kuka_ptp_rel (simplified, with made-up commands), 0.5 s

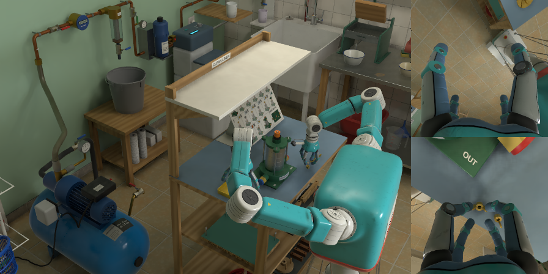R joints 59 103 -79 123 -90 62 -41, 326 -463 45, 0 0 -100, -25 -97 0, 34, tips 0 -24 123, 22 0 123, 0 23 123, -22 0 123. L joints 105 59 -67 102 -66 102 -20, 417 179 312, 0 0 -100, 0 -100 0, 126, tips 0 73 123, 73 0 123, 0 -73 123, -73 0 123. Torso joints 397. Base. Camera -156 1532 1486, 39 -74 -55, -88 -47 0

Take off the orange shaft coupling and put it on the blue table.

R: PTP_REL {A1 9.49, A2 5.52, A3 10.64, A4 -0.16, A5 13.87, A6 16.38, A7 18.85}
R: GRIP(40.5)
L: PTP_REL {A1 0.00, A2 -0.04, A3 -0.01, A4 -0.05, A5 -0.01, A6 0.01, A7 -0.01}
